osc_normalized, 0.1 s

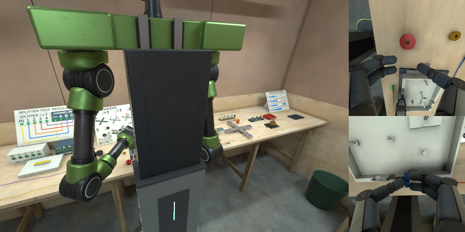R 310 -73 854, 0 6 -100, 0 -100 -6, 6, tips 0 -12 129, 12 12 131, -12 12 130. L 315 108 877, 2 0 -100, 100 -1 2, 37, tips 0 28 129, 12 -26 130, -12 -26 131. Base. Camera -506 131 1543, 84 -33 -42, -36 -93 1

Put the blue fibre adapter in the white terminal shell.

[0.004, 0.000, 0.019, 0.000, 0.000, 0.000, 0.95, 0.000, 0.000, 0.000, 0.000, 0.000, 0.000, 0.000, 0.000, 0.000, 0.000, 0.000, 0.000, 0.000, 0.000, 0.000, 0.41, 0.000, 0.000, 0.000, 0.000, 0.000, 0.000, 0.000, 0.000, 0.000, 0.000, 0.000, 0.000]
